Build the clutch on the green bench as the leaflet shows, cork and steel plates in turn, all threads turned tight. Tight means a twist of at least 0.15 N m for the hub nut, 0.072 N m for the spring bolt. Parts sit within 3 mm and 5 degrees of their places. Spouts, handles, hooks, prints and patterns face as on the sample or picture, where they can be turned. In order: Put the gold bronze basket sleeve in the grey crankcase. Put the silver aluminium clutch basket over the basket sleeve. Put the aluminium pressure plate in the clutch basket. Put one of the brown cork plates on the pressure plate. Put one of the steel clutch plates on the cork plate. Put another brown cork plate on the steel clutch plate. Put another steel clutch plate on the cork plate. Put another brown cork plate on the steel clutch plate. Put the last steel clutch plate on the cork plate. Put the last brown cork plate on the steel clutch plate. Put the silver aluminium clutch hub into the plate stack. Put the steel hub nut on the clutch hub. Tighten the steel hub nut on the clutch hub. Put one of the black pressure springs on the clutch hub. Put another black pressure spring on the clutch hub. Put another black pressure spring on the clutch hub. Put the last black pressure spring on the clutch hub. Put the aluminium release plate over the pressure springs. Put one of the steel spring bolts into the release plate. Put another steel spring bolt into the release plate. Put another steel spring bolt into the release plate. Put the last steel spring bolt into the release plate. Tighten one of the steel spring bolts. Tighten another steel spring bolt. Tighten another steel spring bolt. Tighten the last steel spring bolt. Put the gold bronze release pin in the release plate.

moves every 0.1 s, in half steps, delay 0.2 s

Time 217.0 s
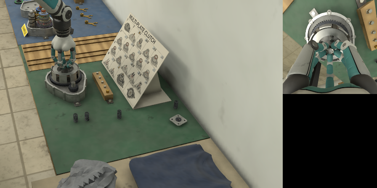C536 R424736625500600501540501409021t500482647i517494647m511515647r489515647l483494647e386607557

Rt500506497i491503495m495493496r507492495l508503496
R499498496t500516489i476507483m485480483r517478483l523507483
Rt500525481i465511469m477470470r524468470l534511470
Rt500527479i462512465m476468466r525467466l536512466
R499496496500508500500m476470468r526470467
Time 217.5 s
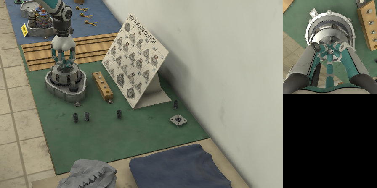C536 R424736626500600501540501409015t500486647i514496647m510513647r490513647l486495647e386607557

R501496496500522500500l535513467
R501496496500532500500
R503496494500538500500i463513465m474471467l536511467
R503496494500538500500
R504496493500538500500i464516465m472473468l536508468
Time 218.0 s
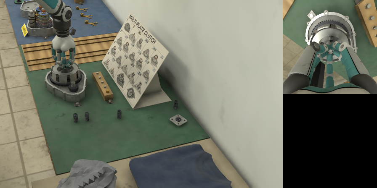C536 R424736626500600500528500404014t500487645i513494647m512511646r491512646l487497646e386607557

R504496493500538500500
R506496492501538501500i464518465m469475468r521467468l536505469
R504496490501532501500i465520465m468476467l536503469
Rm467476467r519466467l536501469
Ri465521464m466477467r519466468
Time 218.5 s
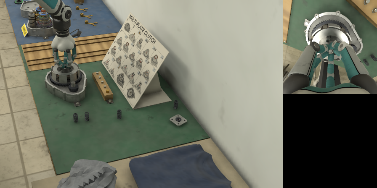C536 R424736626500600500495501400014t500487646i512491647m515509646r494514646l487499645e386607557

hold
Rt501526480i466522464m466477467l537501469
hold
Rt501526480i466523464m465478467r519466467l537500468
Rt500514491i479512484m480487485r511480486l521502486
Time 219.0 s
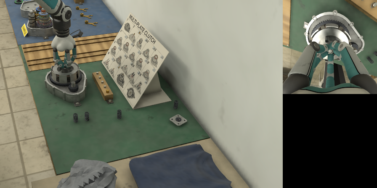C536 R424736626501600501488501401014t500487646i512491647m514509646r493513646l487498645e386607556

R503496494t500500501i499500500m500499500r501500500l500501500
R500496494t500499500i500499500m501500500r501501500
R499496496i501499500m501501500r501501500l500502500
Rt500500499i501500499m501501500r501501499l500501499
R500498497m501501500r500501499
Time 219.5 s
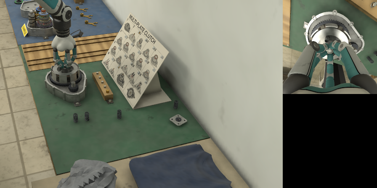C536 R424736625500600501488501401017t500484647i513491648m514509646r491514647l485496647e386607556

Rt500497499i505500499m503505500r498504499l496500499
Rt500494499i508501499m501507500r496505499l494498499
Rt500493499i507502500m499507500r496504500l493497499
Rt500496501m497504501r497501501l496498501
Rt500499501i501501501l499499501
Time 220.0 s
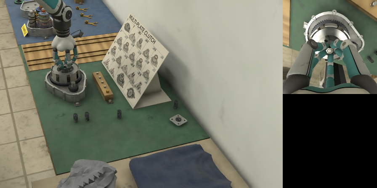C536 R424736625500600501487501401026t500479646i519491646m516515646r489518646l481495645e386607556

R499492499i500501500m498501500
R499480499t500501500
R499468499
R497462497
R499470496
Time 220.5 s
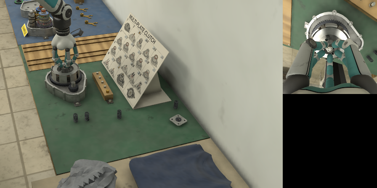C536 R424733625500600501487501401029t500477647i521493646m513518646r487518647l479494646e386606556

hold
R500496497
hold
hold
Rt500497501i505499502m502503501r498503501l495498502
Rt500481506i527491507m512516506r488516506l473491507
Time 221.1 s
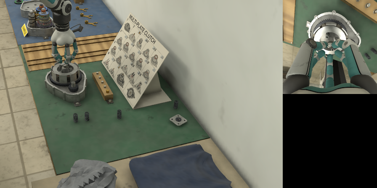C536 R424729625500600501487501401029t500477647i521493646m513518646r487518647l479494646e385604554

Rt500456506i562480501m525535506r474535506l438479501
Rt500442500i579475486m532544501r470540502l422474486
Rt500454495i560481482m530541495r470541494l440480482
Rt500471493i533489484
Rt500487496i513495491l487496492
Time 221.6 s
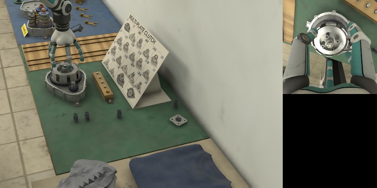C536 R424729625500600501487501401102t500438653i573476651m534547653r466546654l427476651e385604554

Ri511496491l490497492
Ri506498494l492497493
Rt500501500i505499496
Rt500505500m497497500r504495501
Rt500525507m489485505r511485505l496499496
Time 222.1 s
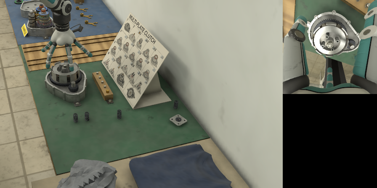C536 R424729625500600501487501401158t500408646i611464631m553572647r447573646l391465633e385604554

Rt500529507m489485505r511485505
Rt500529506m489485504r511485504
Rt500529501m489485502r511485502
Rt500528499m489485501r511485501
Rt500522497m489485500r511485500
